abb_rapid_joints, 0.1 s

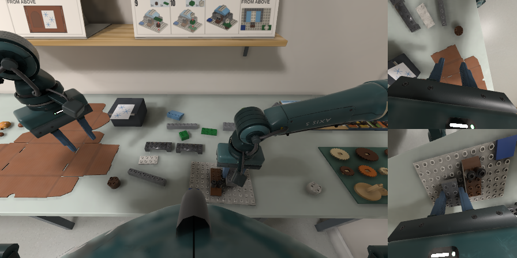R joints 99 37 -113 127 -95 71 -87, 332 -116 29, 0 1 -100, 7 100 1, 30. L joints 101 71 -89 124 -81 98 -75, 359 291 156, 0 0 -100, -79 62 0, 38. Torso joints 305. Base. Head 0 46. Camera 110 0 454, 70 0 -72, 0 -100 0
T_ROB_R: MoveAbsJ [99.0,37.3,-112.9,126.9,-95.0,71.1,-87.0], vmax, fine, tool0;
T_ROB_R: g_MoveTo 30.3;
T_ROB_L: MoveAbsJ [101.0,71.4,-89.2,123.9,-80.8,97.5,-75.0], vmax, fine, tool0;
T_ROB_L: g_MoveTo 38.3;
Set_torso [304.7];
Set_base [0.0,0.0,0.0];
Set_head [0.0,45.8];

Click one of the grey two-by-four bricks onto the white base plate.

T_ROB_R: MoveAbsJ [98.1,37.1,-113.4,126.4,-95.9,70.6,-87.1], vmax, fine, tool0;
T_ROB_R: g_MoveTo 0.5;
T_ROB_L: MoveAbsJ [101.0,71.2,-89.3,123.7,-80.8,97.5,-75.1], vmax, fine, tool0;
Set_base [-0.1,0.1,0.0];
